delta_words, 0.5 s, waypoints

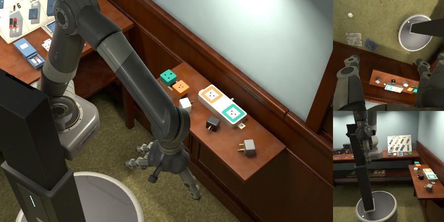R 20 1333 759, 0 100 0, -84 0 54, 152, tips 0 -93 176, 30 125 157, 0 90 178, -30 125 157. Base. Camera 1652, 1 80 60, 100 -1 0

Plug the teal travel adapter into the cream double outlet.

R right 0 tipaway 0t500500500i500500500r500500500 B545506650
